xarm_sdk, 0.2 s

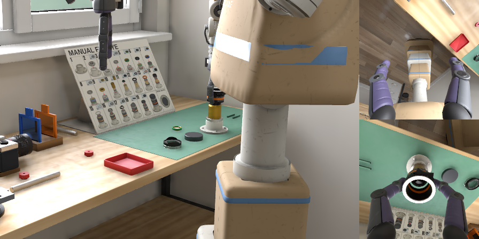R 29 -673 115, 0 0 -100, 43 90 0, 52, tips 0 -35 146, 0 34 146. L 347 -13 351, 0 0 -100, 0 -100 0, 126, tips 0 75 146, 0 -74 147. Base. Camera 260 1179 546, -6 -96 -26, -100 5 3
right.set_servo_cartesian([29.4, -673.0, 115.3, -180.0, -0.1, 154.4])
right.set_gripper_position(349)
right.move_thumb(0.0, -34.6, 145.8)
right.move_index(0.0, 33.8, 146.4)
left.set_servo_cartesian([347.0, -12.9, 351.2, -180.0, 0.1, 0.0])
left.set_gripper_position(850)
left.move_thumb(0.0, 74.6, 146.0)
left.move_index(0.0, -74.0, 146.6)
base.move(0.0, 0.0, 0.0)

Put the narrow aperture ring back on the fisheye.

right.set_servo_cartesian([30.3, -672.8, 111.6, -179.9, 0.3, 154.9])
right.set_gripper_position(248)
right.move_thumb(0.0, -23.6, 143.9)
right.move_index(0.0, 18.8, 143.4)
left.set_servo_cartesian([347.0, -13.0, 351.1, -180.0, 0.1, 0.0])
